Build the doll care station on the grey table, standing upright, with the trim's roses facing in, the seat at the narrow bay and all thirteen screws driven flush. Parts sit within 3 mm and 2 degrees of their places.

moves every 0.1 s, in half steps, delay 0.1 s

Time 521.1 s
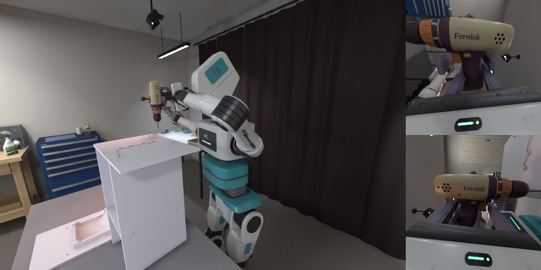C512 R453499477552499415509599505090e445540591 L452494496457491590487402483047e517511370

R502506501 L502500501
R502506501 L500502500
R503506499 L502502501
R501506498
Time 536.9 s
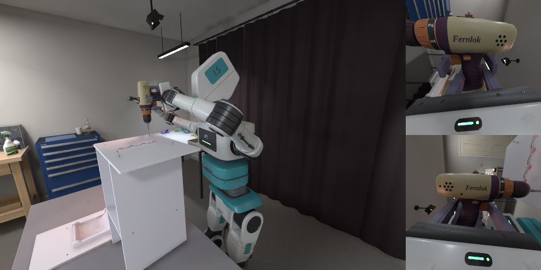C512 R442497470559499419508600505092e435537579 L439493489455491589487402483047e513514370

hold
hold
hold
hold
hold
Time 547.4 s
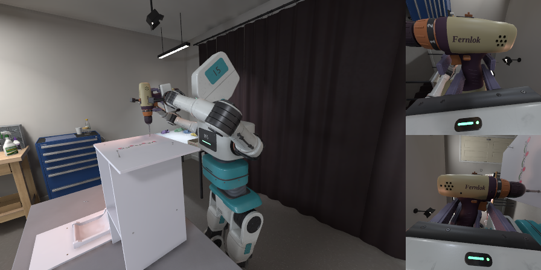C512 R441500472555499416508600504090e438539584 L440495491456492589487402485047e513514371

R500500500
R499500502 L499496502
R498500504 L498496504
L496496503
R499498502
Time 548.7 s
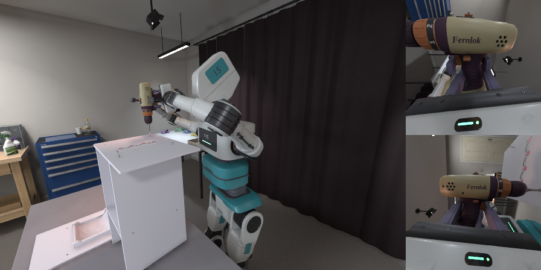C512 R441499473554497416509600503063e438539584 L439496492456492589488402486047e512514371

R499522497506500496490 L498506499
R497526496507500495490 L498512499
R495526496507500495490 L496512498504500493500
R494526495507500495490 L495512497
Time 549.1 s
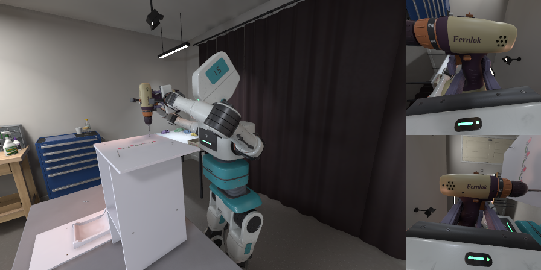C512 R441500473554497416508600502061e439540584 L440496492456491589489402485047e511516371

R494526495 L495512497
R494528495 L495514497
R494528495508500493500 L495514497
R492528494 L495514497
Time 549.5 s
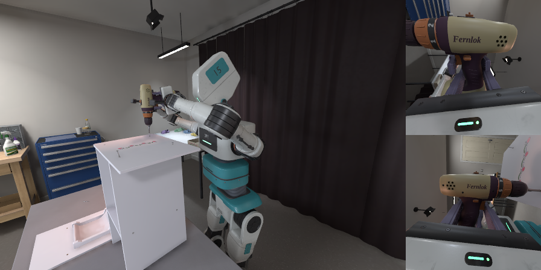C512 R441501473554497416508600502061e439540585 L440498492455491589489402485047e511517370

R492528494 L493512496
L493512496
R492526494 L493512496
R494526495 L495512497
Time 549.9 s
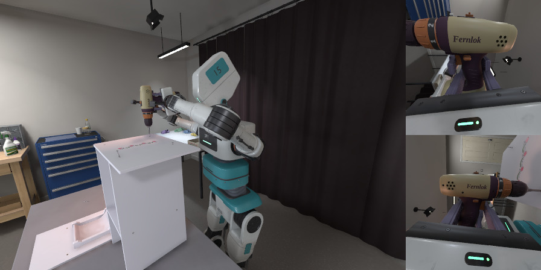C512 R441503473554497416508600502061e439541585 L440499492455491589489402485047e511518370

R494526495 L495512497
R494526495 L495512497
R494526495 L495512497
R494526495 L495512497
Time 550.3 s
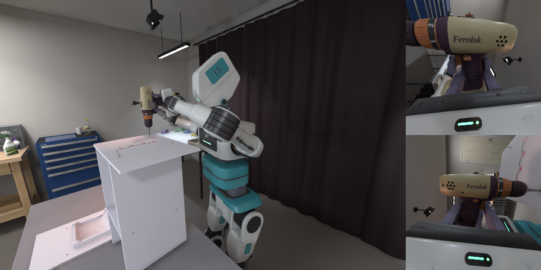C512 R441504473554497416508600502061e439541585 L440500492455491589489402485047e511518370

R494524495 L495510497
R494524495 L495510497
R494524495 L495510497
R494524495 L497510496
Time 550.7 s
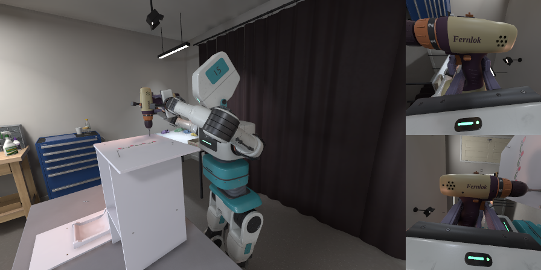C512 R441505473554497416508600502061e439542586 L440502492455491589489402484047e510519369

R494524495 L497510496
R494524495 L496510498
R494526495 L497512496
hold
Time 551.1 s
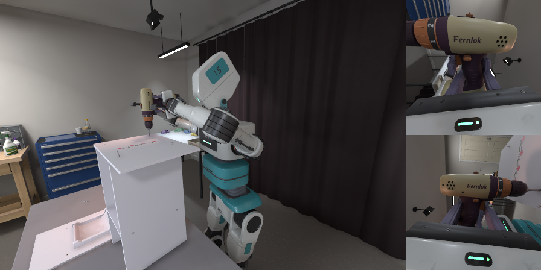C512 R441505473555498417508600503061e439542586 L440502492454490588490402484047e510520369

hold
hold
R491524491508500493529
hold
hold
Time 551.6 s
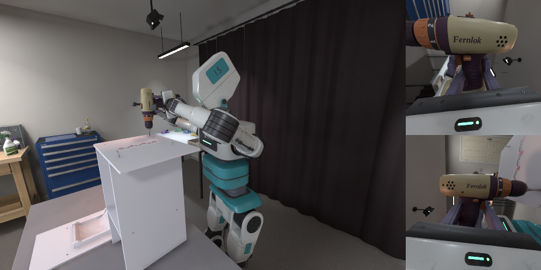C512 R442506473555498417508600502061e439542586 L440502492454490588490402484047e510520369

hold
hold
R495504497
hold
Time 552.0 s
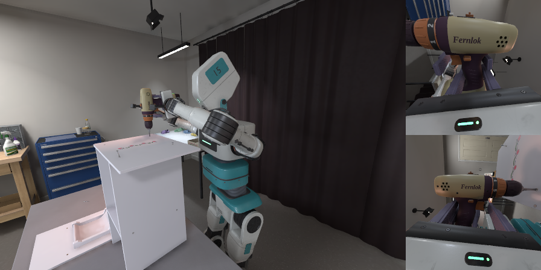C512 R441508473555499417510599505090e439543586 L440502492456490589489402484047e510520369

hold
R493504496501502498460
R493504496501502498460
R493504496503502499460
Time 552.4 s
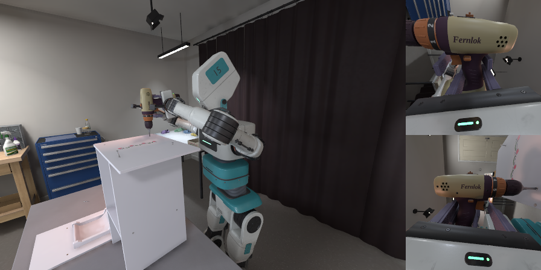C512 R441508473555498416510599505090e440543586 L440502492456491589489402484047e510520369

hold
R491520496505500498490
R489526495506500496490
R490526493507500495490
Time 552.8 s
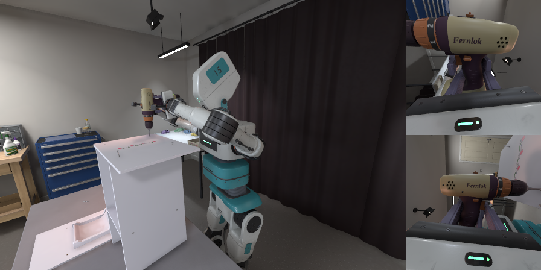C512 R442505473555498416508600502061e440542586 L440502492454490588490402483047e509520369

R490526493508500493490
hold
hold
R490524493508500493529
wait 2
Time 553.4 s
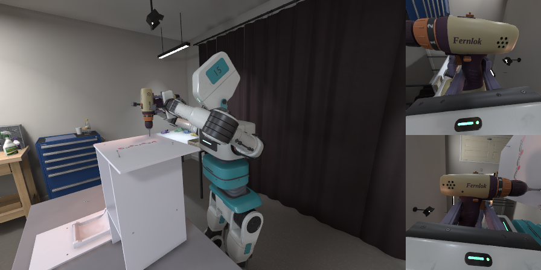C512 R442506473555498416508600502061e439542586 L440502492454490588490402483047e509520369

hold
hold
hold
hold
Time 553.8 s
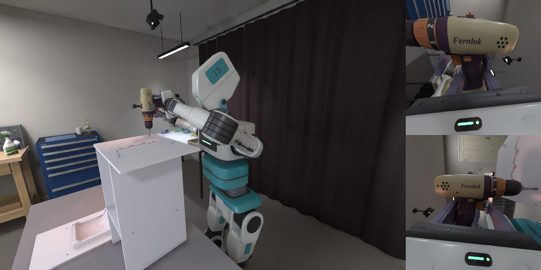C512 R441508473555499417510599505090e440543586 L440502492456490589488402484047e510520369

hold
R493504496
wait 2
R493476496500502500500 L495486497501500494500
R494450495499502502500 L497458496
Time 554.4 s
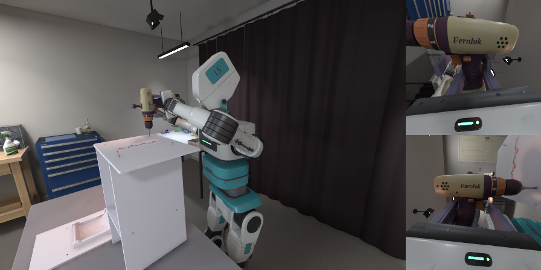C512 R441508473555499417510599505090e440543586 L440502492456491589488402484047e510520369

R508438488 L506434487501500498500
R525442481498500504500 L526430479497500505500
R542466460 L543456459497498505500
R554496440498500499500e493482483 L553484441
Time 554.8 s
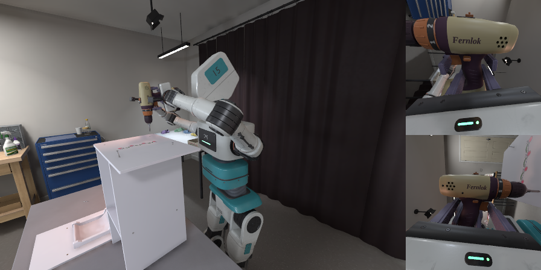C512 R443495469554499416508600504090e436537580 L442492489456493590486402485047e519512369

R560508432 L558500431
R562508432 L560502432
R561506434 L561500434
R560506436 L560500436
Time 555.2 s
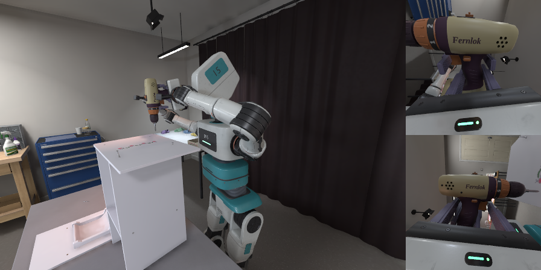C512 R454497456555498416509600504090e435534577 L453492475455492589486402485047e531517361

R561506434 L559500433
R561508434 L559502433
R561508437501500498500 L567504437
R564508443 L570504443
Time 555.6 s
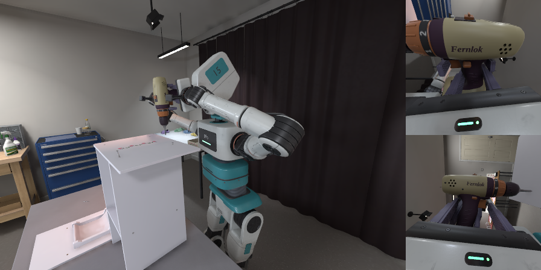C512 R467498441554498416510599504090e431529567 L464493460453491588487402483047e549525354

R555506451 L561500457
R544504467 L561500473497518496500
R529504484 L549502493
L538500505
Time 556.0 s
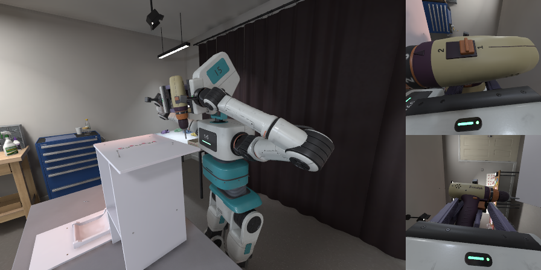C512 R477499430553498415511599504090e429524558 L473494448445490583490402482047e565534353

hold
hold
hold
hold
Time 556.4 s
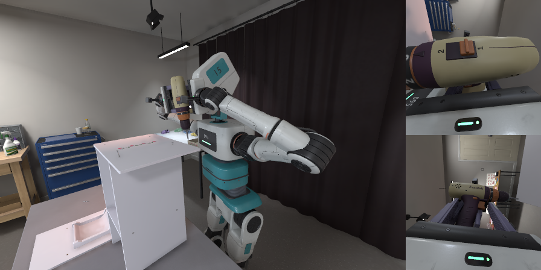C512 R478499429553497416511599504090e429524557 L474495447447491585489402483047e565535353

hold
hold
R495496502 L513492509
R480492498 L497488510
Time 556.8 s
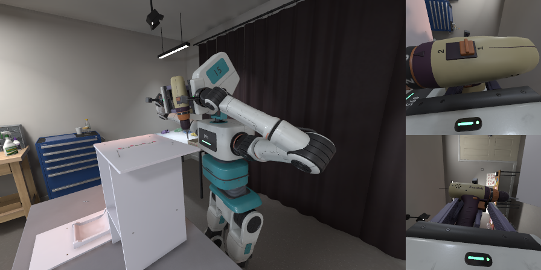C512 R478499429554498416511599504090e429524557 L474495447448491585489402483047e564535353

R471490498 L485484508
R467490498 L478480502
R468490497 L476476499
R470490496e499498497 L470478498
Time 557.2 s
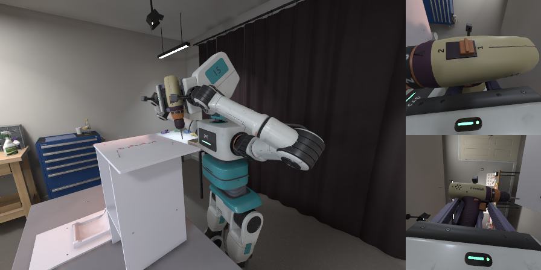C512 R472497429554498416510599504090e428525556 L470494449456493589486402486047e557532353

R468490498 L467482499
R470492498 L470484501
R483496498 L484488501
L496492500
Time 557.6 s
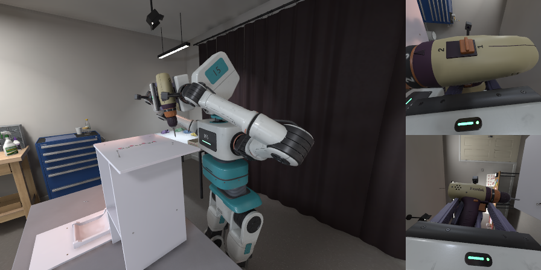C512 R464495428555498416510599504090e428525554 L463491448456492589486402485047e550529353

hold
hold
hold
hold
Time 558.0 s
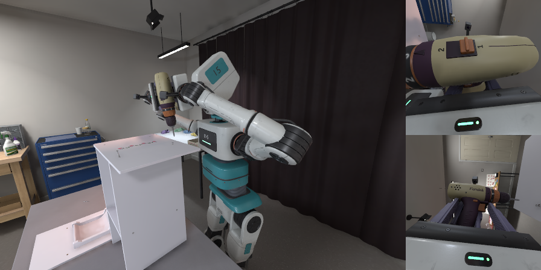C512 R464495428554498416510599504090e428525554 L462491448456492589486402485047e550529353

hold
L502494501498500499500
hold
R494500513
R482500531
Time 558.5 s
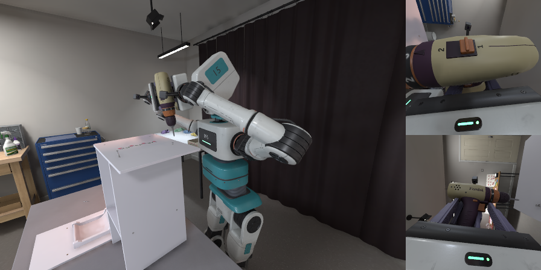C512 R464495428555498416510599504090e428525554 L462491448456492589486402485047e550529353

R473500547 L501496503
R468502551
R468502551500500500460
R470500552500500500460
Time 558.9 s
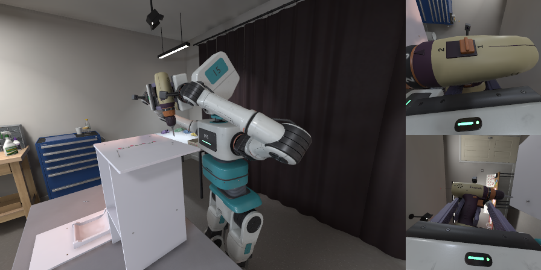C512 R458496438554498416510599504090e429528561 L462491448456492589486402485047e550529353

R470500552500500500460
R469500549
R469500549500498500460
R469500549499498502460
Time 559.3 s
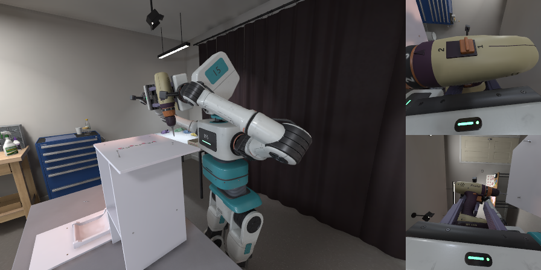C512 R450496450554498416510599504050e431533571 L462491448456492589486402485047e550529353

R472500549499500502460
R476500544500500500460
R482502531500500500460
R491500513500500500473
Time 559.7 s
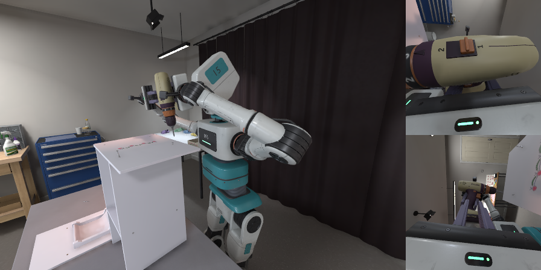C512 R444496459554498416510599503008e433536576 L462491448456492589486402485047e550529353

hold
hold
R504500500
hold
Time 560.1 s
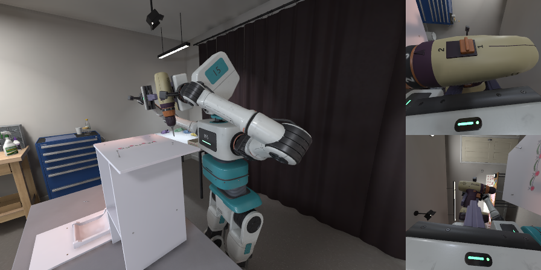C512 R444496459554498416510599503000e433536576 L462491448456492589486402485047e550529353

hold
hold
R505496509e505494504 L486496493
R505494516e510492512 L469496485
R505496513e507494508 L462496482
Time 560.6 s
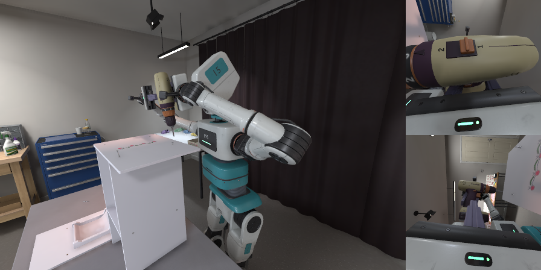C512 R445495460554498416510599503000e434535577 L460491447456493589486402485047e548529353

R503498504e500500500 L469494487
R508498493 L483494494
R512498486
R515498483
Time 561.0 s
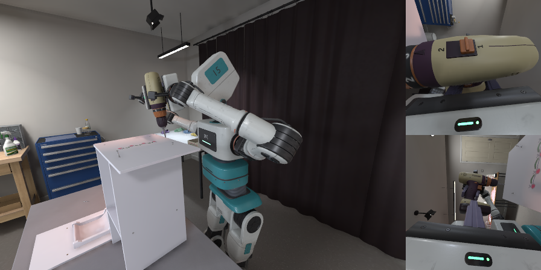C512 R445495461554498416510599503000e434535577 L454491444456492589486402485047e545528353

R515498483
R514500485
R513498486
R517498493
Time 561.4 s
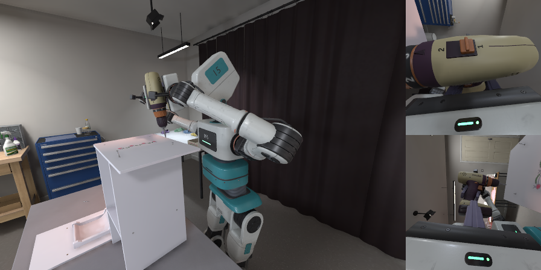C512 R448495456554498416510599503000e433534575 L455491444456492589486402485047e545528353

R520496501
R521496508
R522494511
R522494509
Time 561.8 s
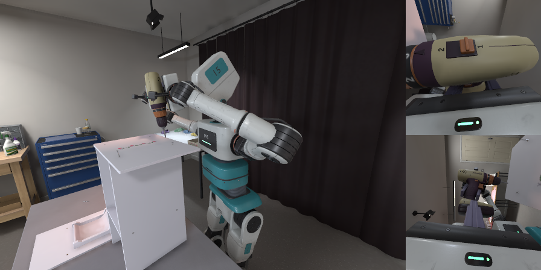C512 R451495456554498416510599503000e434534575 L455491444456492589486402485047e545528353

R522496504
R522498504
R525496503
R526496502
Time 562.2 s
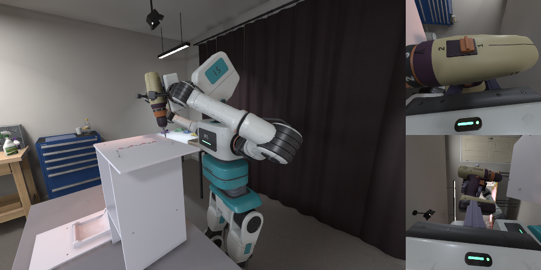C512 R456494457554497416510599503000e435534577 L455491445456492590486402485047e545528353

R527496500
R529496501
R528496498 L497498501
R526496497
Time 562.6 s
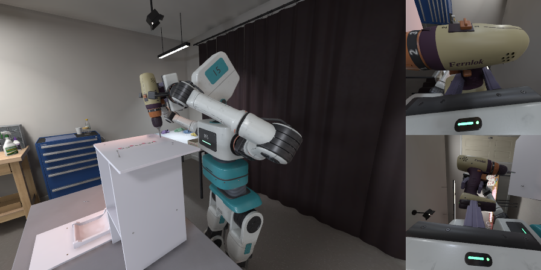C512 R460493457554498416510599503000e436533578 L455491444456492590486402484047e545528353

R524496496
R522496495
R521498494
R513498504
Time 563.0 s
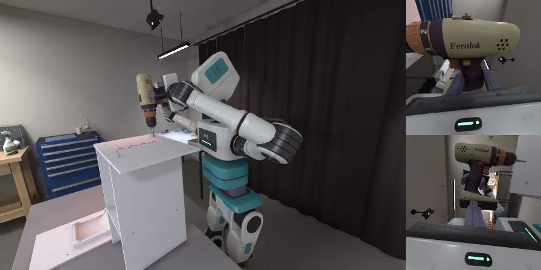C512 R465492456554498416510599503000e436532578 L455491444456493589485402485047e545528353

R504498515
R489500526
R481502535
R477500538
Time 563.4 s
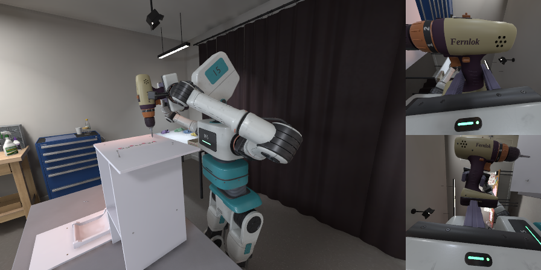C512 R466492459554498416510599503000e437533580 L455491444456493589485402485047e545528353

R479500534e514506520
R489500522
R499500506
hold
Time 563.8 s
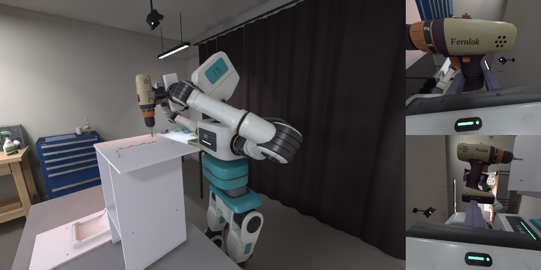C512 R461493466554497416510599503000e440535584 L455491445456493589485402485047e545528353

hold
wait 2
L502494501499500502500
hold
R504500493
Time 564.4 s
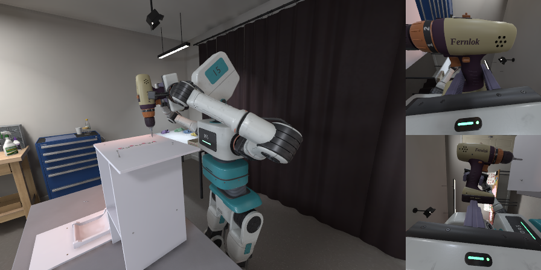C512 R461493465554498416510599503000e440535584 L455491444456493589486402485047e545528353

R507498486
R507498481
R509500482
R508500484
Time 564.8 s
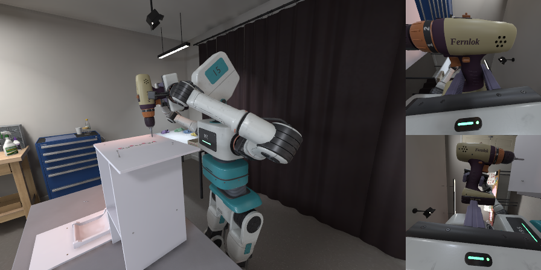C512 R462492462554498416510599503000e438533581 L455491444456493589486402485047e545528353

R510498485
R513498486
R516498486
R515498487
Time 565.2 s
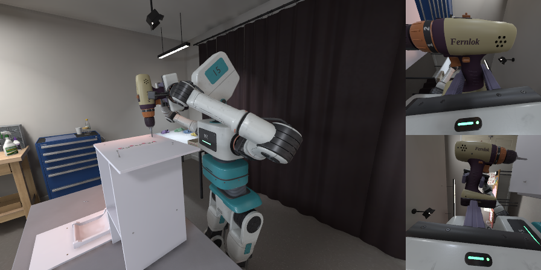C512 R464492459554498416510599504000e437532580 L455491444456493589486402485047e545528353

R515500487
R513500486
R513498486
hold
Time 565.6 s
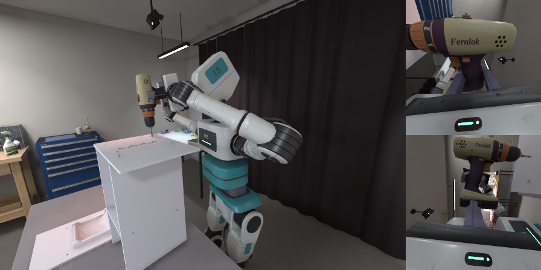C512 R467492456554497416510599503000e436531577 L455491444456493590486402485047e545528353

hold
R503500499
hold
hold
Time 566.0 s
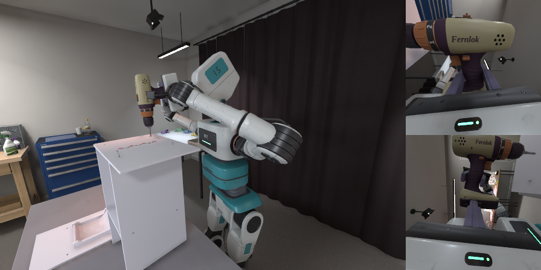C512 R468492455554498416510599503000e436531577 L455491444456492590486402485047e545528353

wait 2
R506500492
R510500485
R512500479
R510500480
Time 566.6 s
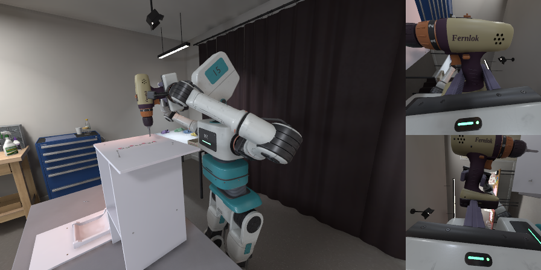C512 R469492454555498416510599503000e436530576 L454491443456493590486402485047e545528353

R504500487
hold
hold
hold
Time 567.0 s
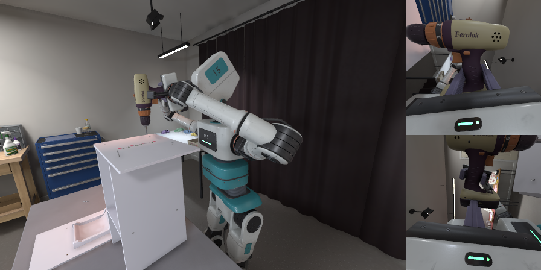C512 R471492452555498417510599504000e435529575 L454491443456493589486402485047e545528353

hold
R488500507
R478500523500502500540
R470502534500502500540
R458502531500504500540
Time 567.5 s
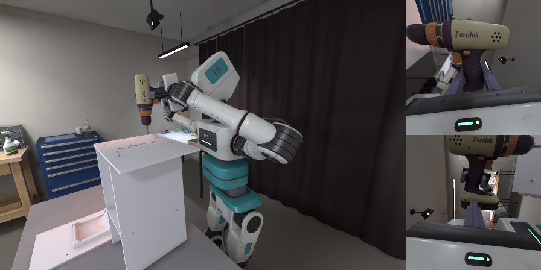C512 R468492454555498416510599504000e436530576 L455491444456493589486402485047e545528353

R443506512502508501540
R432508493504512502540
R426510484504514502540
R427510482504516500540e498488490
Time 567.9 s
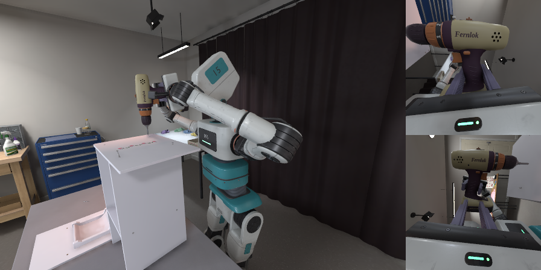C512 R456493457550499413509599504041e437533579 L455491444456493589486402485047e545528353

R435508484504514500528
R449504486504512502500
R470504492
hold
